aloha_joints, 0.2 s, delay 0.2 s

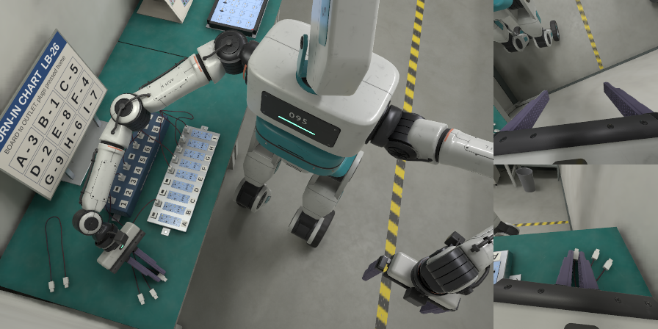R joints 72 35 -88 49 132 -67 90, 592 -165 17, 2 71 -71, 100 -3 0, 12. L joints -10 117 24 112 119 -90 30, 362 376 259, 0 0 -100, 0 100 0, 128. Torso joints 340. Base. Camera 646 137 1183, -37 -20 -91, -51 86 2
[-0.183, 2.046, 0.415, 1.959, 2.079, -1.573, 0.532, 1.00, 1.263, 0.610, -1.545, 0.862, 2.300, -1.168, 1.571, 0.09, 0.340, 0.000, 0.000, 0.000]

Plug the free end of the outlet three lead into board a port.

[-0.180, 2.044, 0.414, 1.960, 2.078, -1.574, 0.532, 1.00, 1.293, 0.631, -1.552, 0.909, 2.281, -1.174, 1.618, 0.00, 0.340, 0.000, 0.000, 0.000]
